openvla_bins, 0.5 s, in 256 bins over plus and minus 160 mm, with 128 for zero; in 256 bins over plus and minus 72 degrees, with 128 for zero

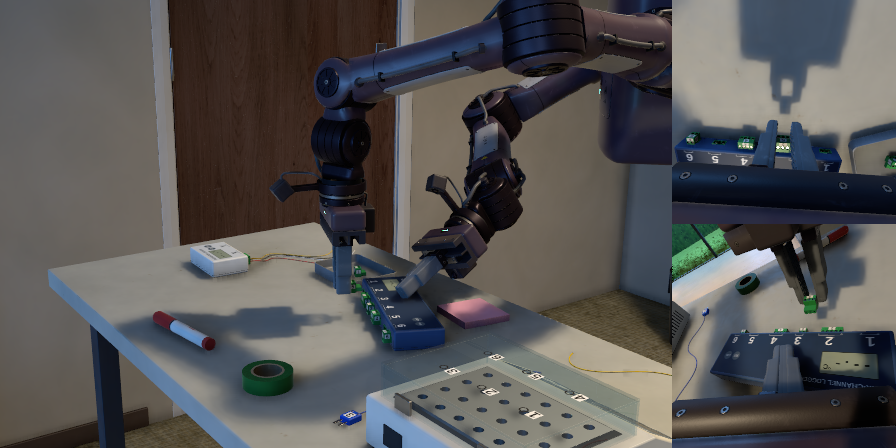R 102 92 1274, -69 59 -42, -46 8 88, 0. L 9 85 1272, 1 96 27, -17 -26 95, 14. Camera 474, 0 -96 -27

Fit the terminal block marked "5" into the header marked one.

128 128 128 128 128 128 0 129 131 177 128 128 128 0
